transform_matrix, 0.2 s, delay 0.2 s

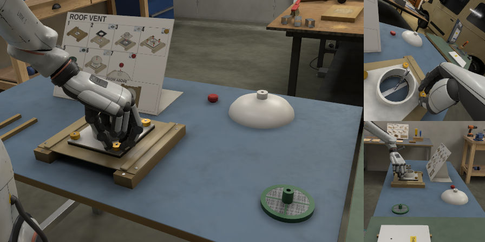R 506 162 67, 0 0 -100, 50 -87 0, 13, tips 17 50 176, 34 82 177, 9 86 178, -14 60 80, -31 60 72. Base. Camera -95 -347 526, 78 42 -47, 46 -89 -4
matrix: 0.867 0.498 0.000 0.506 0.498 -0.867 0.004 0.162 0.002 -0.004 -1.000 0.067; gripper: 0.013; thumb: 0.017 0.050 0.176; index: 0.034 0.082 0.177; middle: 0.009 0.086 0.178; ring: -0.014 0.060 0.080; little: -0.031 0.060 0.072
base: 0.000 0.000 0.000

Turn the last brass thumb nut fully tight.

matrix: 0.964 0.264 -0.005 0.505 0.264 -0.964 0.004 0.160 -0.004 -0.006 -1.000 0.067; gripper: 0.000; thumb: 0.028 0.085 0.162; index: 0.031 0.067 0.171; middle: 0.007 0.067 0.169; ring: -0.015 0.062 0.079
